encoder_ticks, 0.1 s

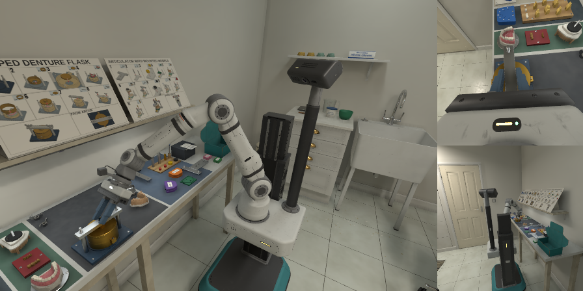R joints 45 23 103 -117 -36 -93, 584 -359 105, 72 1 -70, 1 -100 -1, 26. Torso joints 346. Base. Camera 873 263 645, -79 -46 -40, -52 85 4
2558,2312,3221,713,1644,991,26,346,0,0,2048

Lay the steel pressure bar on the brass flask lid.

2559,2311,3223,715,1643,989,0,347,0,0,2048
